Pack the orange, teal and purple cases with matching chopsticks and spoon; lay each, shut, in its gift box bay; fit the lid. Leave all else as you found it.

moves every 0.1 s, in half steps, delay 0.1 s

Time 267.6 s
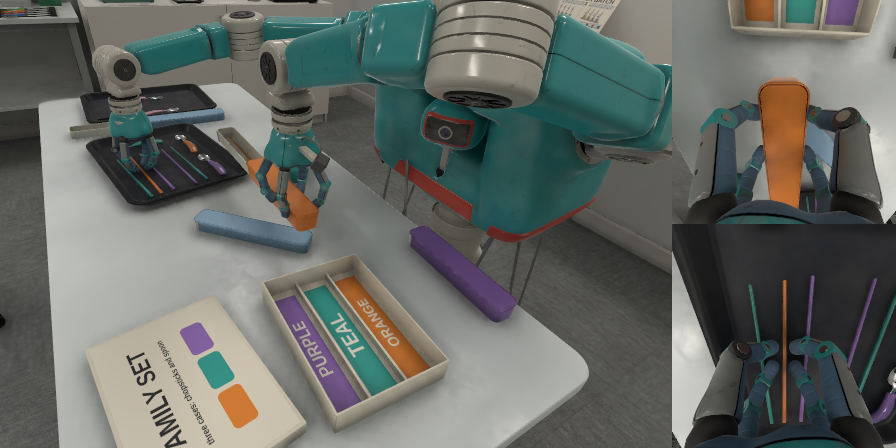C534 R397609458500600500600500491021t500483623i517500623m500517623r483500623e451547506 L488587396500600500477500403057t500535623i535500622m500465622r465500622e534515344

Rt500505500i495500500m500495500r505500500 Li462497481m502537482r537497482
Rt500505500i495500500m500495500r505500500 Li462497481m502537482r537497482
Rt500505500i495500500m500495500r505500500 Li462497481m502537482r537497482
Rt500505500i495500500m500495500r505500500 Li462497481m502537482r537497482
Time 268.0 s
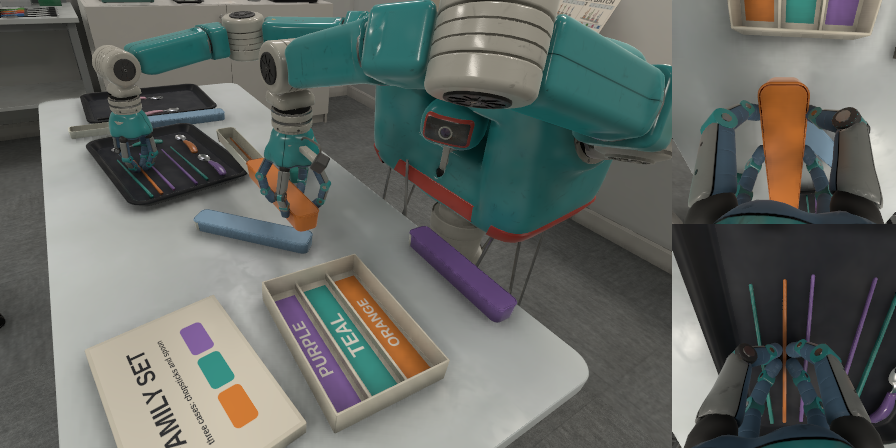C534 R397609458500600500600500491010t500489623i512500623m500512623r488500623e451547506 L488587396500600500477500403057t500535623i535500622m500465622r465500622e534515344

Rt500502500i495500500m500499500r505500500 Li462497481m502537482r537497482
Rt500503498i495500497m500495497r505500497 Li462497481m502537482r537497482
Rt500506496i492500495m500491495r509500495 Li462497481m502537482r537497482
Rr508500495 Li462497481m502537482r537497482
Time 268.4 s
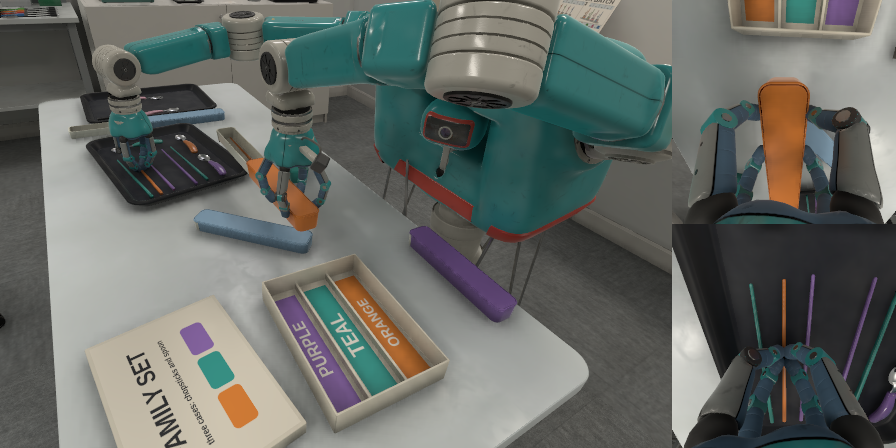C534 R397609458500600500600500491003t500492623i508500623m500509623r492500623e451547506 L488587396500600500477500403057t500535623i535500622m500465622r465500622e534515344

R501496503 Li462497481m502537482r537497482
R501486503t500505497i491500495m500491495r509500495 Li462497481m502537482r537497482
R501476503t500506497i490500494m500490494r510500494 Li462497481m502537482r537497482
R502474501i489500494m500489494r512500493e499482502 Li462497481m502537482r537497482
R502480501t500507496i488500493m500488493r513500492 Li462497481m502537482r537497482
